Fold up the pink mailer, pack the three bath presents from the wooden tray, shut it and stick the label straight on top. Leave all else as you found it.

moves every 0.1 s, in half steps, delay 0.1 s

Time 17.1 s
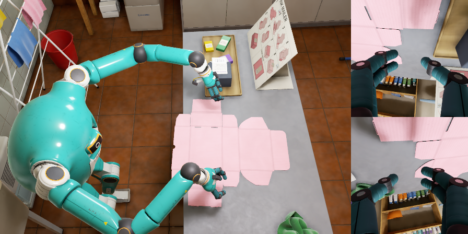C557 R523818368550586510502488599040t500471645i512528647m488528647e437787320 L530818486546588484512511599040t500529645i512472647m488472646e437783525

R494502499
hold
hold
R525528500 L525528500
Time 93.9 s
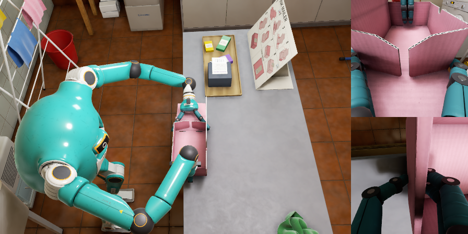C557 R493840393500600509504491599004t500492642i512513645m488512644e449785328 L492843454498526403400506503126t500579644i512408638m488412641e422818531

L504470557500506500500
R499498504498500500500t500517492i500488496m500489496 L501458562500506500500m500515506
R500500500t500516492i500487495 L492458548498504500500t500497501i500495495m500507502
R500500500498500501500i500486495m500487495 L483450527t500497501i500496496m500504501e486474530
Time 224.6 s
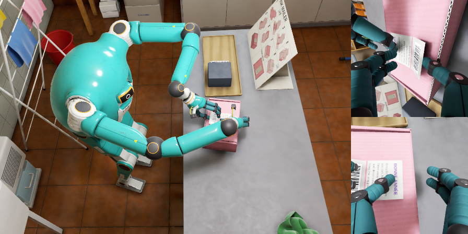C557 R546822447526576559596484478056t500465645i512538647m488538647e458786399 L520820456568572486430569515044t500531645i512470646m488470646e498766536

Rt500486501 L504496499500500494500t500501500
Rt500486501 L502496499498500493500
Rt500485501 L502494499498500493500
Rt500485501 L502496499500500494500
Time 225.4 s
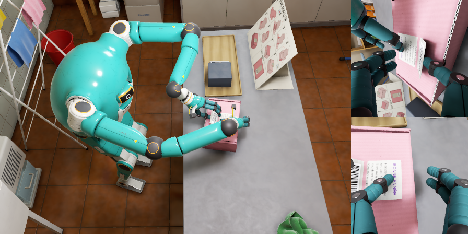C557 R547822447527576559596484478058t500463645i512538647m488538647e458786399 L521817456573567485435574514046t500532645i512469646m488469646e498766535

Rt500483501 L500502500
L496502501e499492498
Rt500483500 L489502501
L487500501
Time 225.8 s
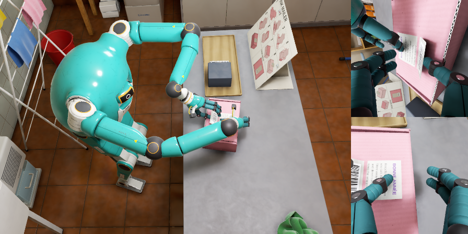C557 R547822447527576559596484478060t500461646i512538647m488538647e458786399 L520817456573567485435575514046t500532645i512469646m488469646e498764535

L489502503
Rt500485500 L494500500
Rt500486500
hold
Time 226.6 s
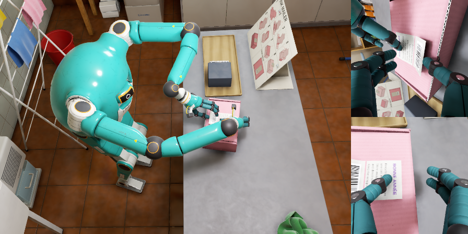C557 R547822447526576559596484478061t500460645i512538647m488538647e458786399 L518817457573567485435574514046t500532645i512469646m488469646e498765535

R502492499497500497500 L466502529499496496500
R511488499497502495500t500498500 L471506532499496496500
R517492498497504495500t500508500 L486518540498498493500
R517500498499506496500t500511500 L499528545498500491500e502510532
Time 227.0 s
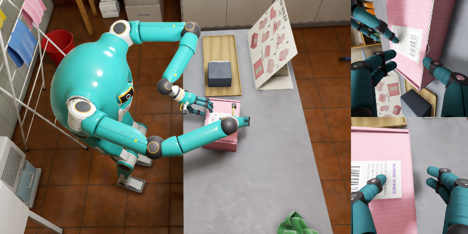C557 R548820447528577558596482477071t500450646i512538647m488538647e459784400 L511818463575564485437577512046t500532645i512469646m488469646e499767539

R513508499t500509499 L508532541500500492500
R507512498499502498500 L513528530500500494500
R504514499 L517524521499500496500
R498518501500500500500 L516520512499500496500
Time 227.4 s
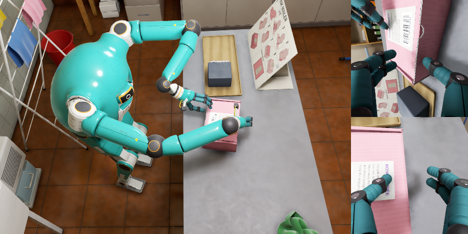C557 R550821446531577556595480475060t500461645i512538647m488538647e459785400 L513824471579560485441580511046t500532645i512469646m488469646e499769545

R483516504e489508479 L509512506500500498500
R468514504t500499501 L504506501
R459514506
R457514506t500494502
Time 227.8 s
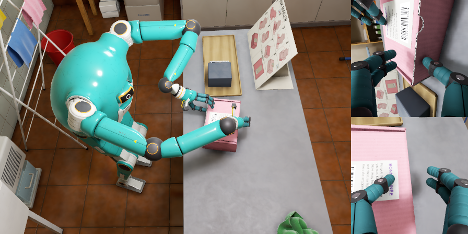C557 R546822447531576557595480475055t500466644i512538647m488538647e456787394 L515826472579559485442581511046t500532645i512469646m488469646e499770546

R457512508t500492502
R457512506t500490502
R459514506t500490501
R459514506t500489501
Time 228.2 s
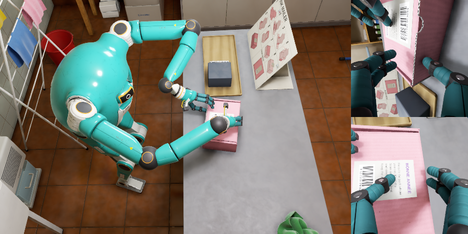C557 R538822449532576556595480475055t500465645i512538647m488538647e451789387 L515826472579559485442581511046t500532645i512469646m488469646e499770546

R457514506
R457514506t500489501
R457514506t500489500
R462514505
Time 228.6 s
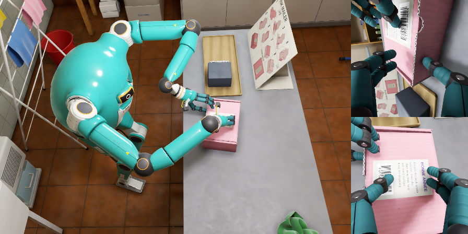C557 R530822450532576556595480475058t500463646i512538647m488538647e447791382 L515826472579559485442581511046t500532645i512469646m488469646e499770546

R474514504t500490500
hold
hold
R498510500 L500498500t500501500i500499500m500498500
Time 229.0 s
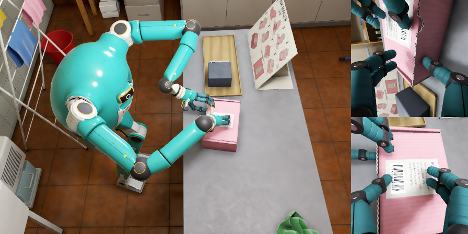C557 R526822451531576557595480474061t500460645i512538647m488538647e445792380 L515826472579559485442581511046t500532645i512469646m488469646e499770546

R497490497 L489484501t500502500i500498500
R496466491 L482466508500502500500m500498500
R495444470t500501500 L486446513500508500500
R490440448t500507500 L497434522500512500500e493446546
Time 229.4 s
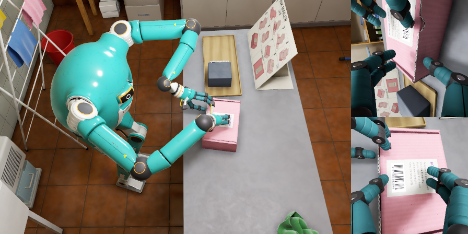C557 R526818449531577556595480475068t500453646i512538647m488538647e445788379 L513821473579559483442581512049t500534645i512468646m488468646e499766548

R489442436e477462468 L505430528500514500500e487440561
R490442432t500505500 L507428531500514500500e482444572
R490444432 L508430533500514500500e477450577
R489450437 L508438533500514502500
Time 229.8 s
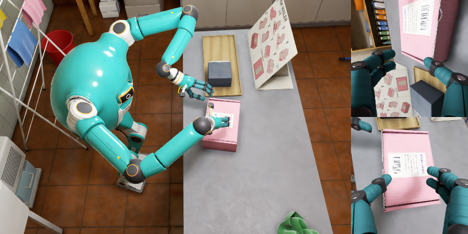C557 R523803434531577556595480475060t500460646i512538647m488538647e440781372 L514803480577558474445581518049t500534645i512468646m488467646e495754563

R494466459 L507460522500510500500
L502486507
hold
R500502500
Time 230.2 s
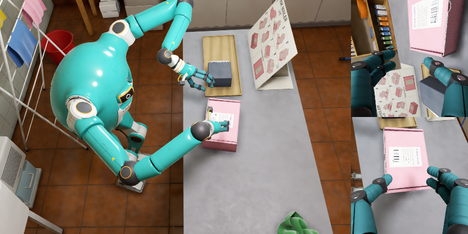C557 R522799429531577556595480475060t500461646i512538647m488538647e438779370 L514798482576558471446581521049t500534645i512468646m488467646e493751569

R503504505 L500500500
R527518523
R557534543500502500500
R571542555
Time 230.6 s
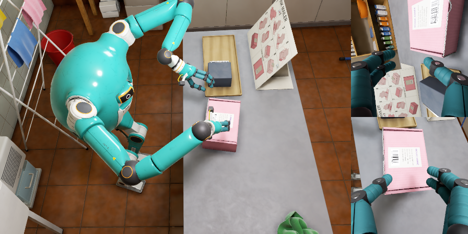C557 R525801432531577556595480475060t500461646i512538647m488538647e443780375 L514798482576558471446581521049t500534645i512468646m488467646e493751569

R570542557500504500500
R569540554
R569540554
R567542554499504498500
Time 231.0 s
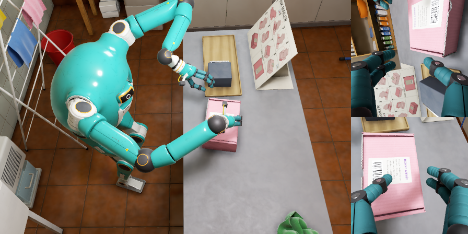C557 R541810443531577556594481473060t500461646i512538647m488538647e455782391 L514798482576558471446581521049t500534645i512468646m488467646e493751569

R562544548
R541542533
R521538515
R508530502
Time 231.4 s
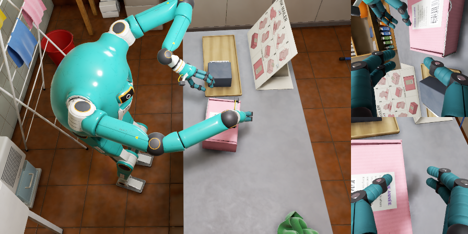C557 R552819452532577555594480472060t500461646i512538647m488538647e461784404 L515798482576558471445581521049t500534645i512468646m488467646e493751569

R502524500
hold
R500510498
R501498494
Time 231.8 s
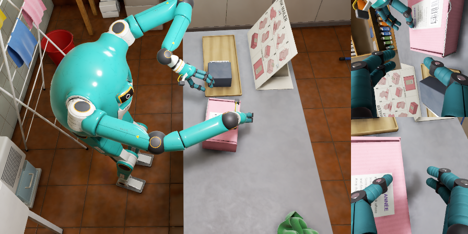C557 R552822452533576556594480472059t500462645i512538647m488538647e461785404 L514798482576558471446581521049t500534645i512468646m488467646e493751569

R499484485
R496482466
R492488451e488492466
R490504450
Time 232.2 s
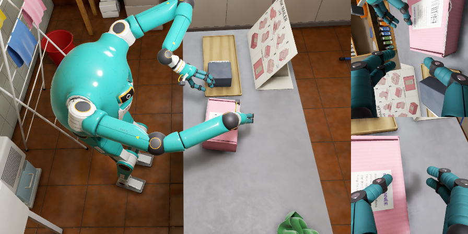C557 R551819447533577555594480472060t500461645i512538647m488538647e459783400 L515798482576558471446581521049t500534645i512468646m488467646e493751569

R494514459
R496522474
R499522487
R499518496
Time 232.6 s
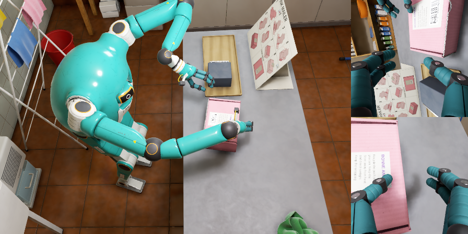C557 R550821440533576556594480472060t500461645i512538647m488538647e457785397 L515798482576558471446581521049t500534645i512468646m488467646e493751569

R499514496
R500494494
R497470489
R483444477
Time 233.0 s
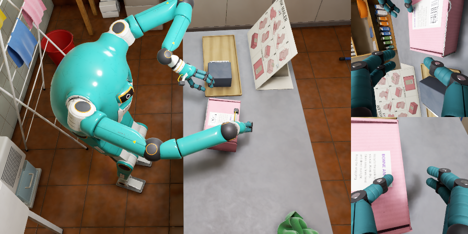C557 R550821439532577555594481472059t500462645i512538647m488538647e457784396 L515799482576558471445581521049t500534645i512468646m488467646e493751569

R464434462
R453436449500500500500
R450440444e462476437
R450442442
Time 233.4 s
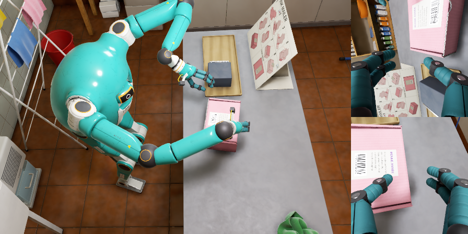C557 R540805430533577555594480471060t500461646i512538647m488538647e450779383 L514798482576558471446581521049t500534645i512468646m488467646e493751569

R453444447
R471466468
R488488489
hold
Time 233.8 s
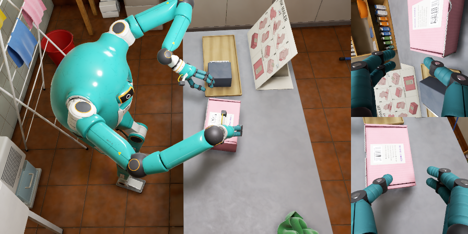C557 R534798422533576555594480471060t500461646i512538647m488538647e445777376 L514798482576558471446581521049t500534645i512468646m488467646e493751569

R502500500
hold
hold
hold
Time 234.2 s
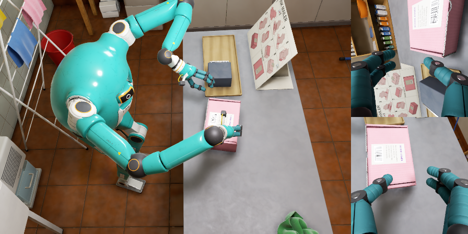C557 R534798422533577555594480472060t500461646i512538647m488538647e445776377 L515798482576558471446581521049t500534645i512468646m488467646e493751569

hold
hold
hold
hold
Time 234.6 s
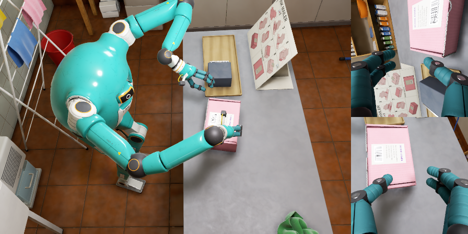C557 R534798422533577555594480472060t500461646i512538647m488538647e445776377 L515798482576558471446581521049t500534645i512468646m488467646e493751569

hold
hold
hold
hold
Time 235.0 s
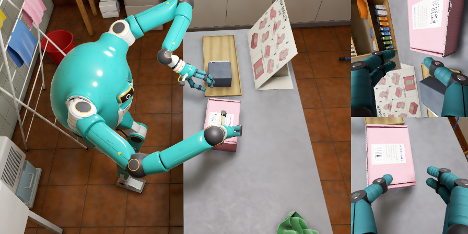C557 R534798422533577555594480472060t500461646i512538647m488538647e445776377 L515798482576558471446581521049t500534645i512468646m488467646e493751569

done
